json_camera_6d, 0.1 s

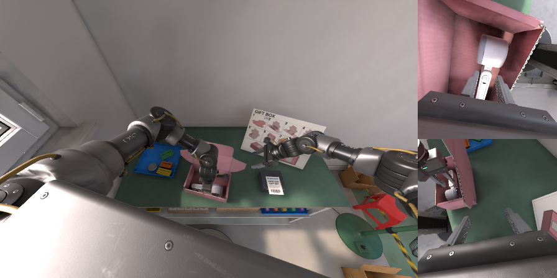R 248 115 758, -60 38 71, 25 -75 61, 78. L -2 269 780, 0 63 78, -18 76 -62, 37. Base. Camera 1625, 0 -63 -78
{"right": {"position": [0.248, 0.115, 0.758], "rotation": [-0.762, -0.541, -0.356, 0.248, -0.751, 0.612], "gripper": 0.078}, "left": {"position": [-0.002, 0.269, 0.780], "rotation": [0.983, 0.142, -0.115, -0.183, 0.765, -0.618], "gripper": 0.037}, "base": [0.000, 0.000, 0.000]}

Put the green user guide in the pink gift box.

{"right": {"position": [0.249, 0.115, 0.758], "rotation": [-0.762, -0.541, -0.356, 0.248, -0.751, 0.612], "gripper": 0.078}, "left": {"position": [-0.004, 0.250, 0.754], "rotation": [0.985, 0.135, -0.110, -0.174, 0.766, -0.619], "gripper": 0.077}, "base": [0.000, 0.000, 0.000]}
